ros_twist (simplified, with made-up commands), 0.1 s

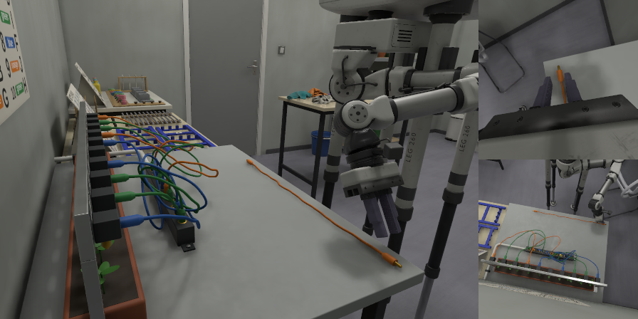R 470 361 61, 0 56 -83, 100 -1 0, 26. Base. Camera 950 687 370, -42 -84 -33, -90 44 3

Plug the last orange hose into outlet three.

twist: {linear: {x: 0.003, y: 0.023, z: -0.088}, angular: {x: 0.00, y: 0.00, z: 0.00}}
gripper: {position: 0.026}
cmd_vel: {linear: {x: 0.000, y: 0.000}, angular: {z: 0.00}}
